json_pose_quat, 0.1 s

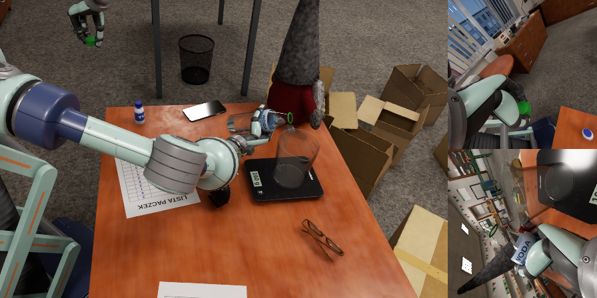R 633 -497 205, 81 26 53, 59 -39 -71, 21, tips 15 27 123, 21 68 124, 5 59 123, -13 60 119. L 421 -37 333, -1 -1 -100, 8 -100 0, 24, tips 14 -27 124, 23 -66 125, 7 -67 125, -10 -43 56. Camera -163 -846 866, 62 37 -70, 58 -81 9
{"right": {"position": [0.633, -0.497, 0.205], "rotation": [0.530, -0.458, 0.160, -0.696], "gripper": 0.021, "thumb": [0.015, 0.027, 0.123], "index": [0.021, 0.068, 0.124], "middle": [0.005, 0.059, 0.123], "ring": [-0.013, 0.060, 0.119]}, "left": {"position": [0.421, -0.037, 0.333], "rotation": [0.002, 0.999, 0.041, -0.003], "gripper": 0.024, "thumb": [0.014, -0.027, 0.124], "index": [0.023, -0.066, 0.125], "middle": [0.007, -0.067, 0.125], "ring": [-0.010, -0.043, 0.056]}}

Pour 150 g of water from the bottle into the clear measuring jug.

{"right": {"position": [0.633, -0.497, 0.201], "rotation": [0.538, -0.451, 0.179, -0.689], "gripper": 0.006, "thumb": [0.019, 0.044, 0.119], "index": [0.020, 0.056, 0.121], "middle": [0.005, 0.058, 0.122], "ring": [-0.012, 0.058, 0.119]}, "left": {"position": [0.420, -0.036, 0.333], "gripper": 0.009, "thumb": [0.016, -0.041, 0.121], "index": [0.022, -0.060, 0.123], "middle": [0.007, -0.059, 0.123]}}
